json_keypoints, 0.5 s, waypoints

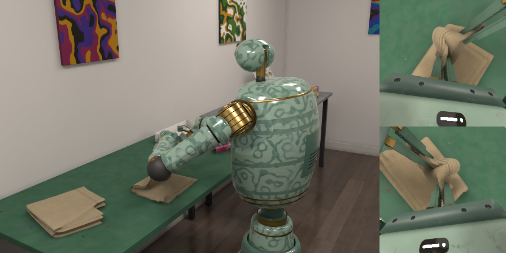R 514 -35 111, 49 46 -74, 85 -43 30, 8. L 524 46 109, 49 -44 -76, -85 -42 -31, 8. Base. Camera -504 1403 764, 52 -81 -27, -84 -53 -3
{"right": {"points": [455.2, -90.3, 200.0, 502.2, -29.3, 106.9, 526.4, -41.4, 115.4]}, "left": {"points": [465.6, 97.7, 199.5, 512.1, 39.6, 104.4, 536.2, 51.4, 113.1]}, "base": [0.0, 0.0, 0.000]}

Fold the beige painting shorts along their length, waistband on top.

{"right": {"points": [444.5, -90.5, 193.9, 498.3, -30.2, 104.2, 519.7, -41.2, 113.4]}, "left": {"points": [454.3, 97.4, 193.2, 508.0, 40.2, 101.6, 528.7, 50.6, 110.6]}}
